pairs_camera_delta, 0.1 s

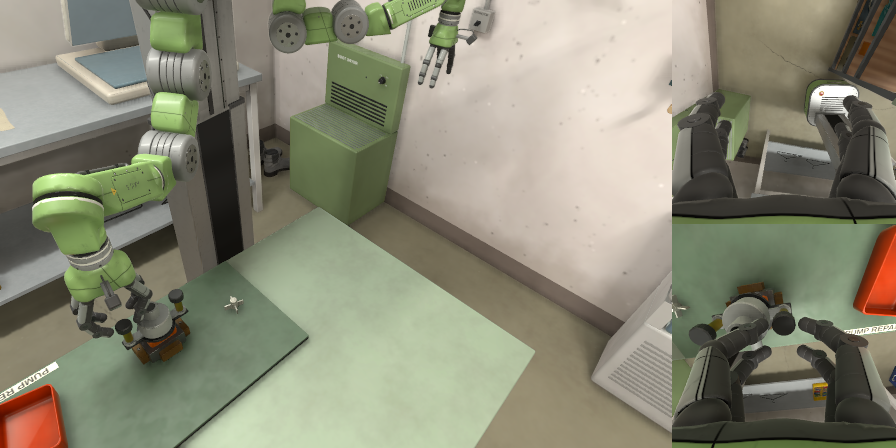R -381 162 719, -8 75 66, -77 37 -52, 32, tips 19 -24 147, 18 24 147, -18 24 146, -18 -24 147. L 308 -461 1266, -8 75 65, -52 53 -67, 126, tips 18 74 147, 18 -74 147, -18 -74 147, -18 74 147. Base. Camera 745, 8 -75 -65

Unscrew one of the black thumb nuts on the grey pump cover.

R: position x=+3 y=-1 z=+2 rotation rx=-0.9 ry=+7.5 rz=+6.5 thumb thumb_x=+0 thumb_y=+0 thumb_z=+0 index index_x=+0 index_y=+1 index_z=+0 middle middle_x=+0 middle_y=+0 middle_z=+0 ring ring_x=+0 ring_y=+0 ring_z=+0 | L: position x=+0 y=+0 z=+0 | base forward=+0 left=+0 turn_left=+0.0
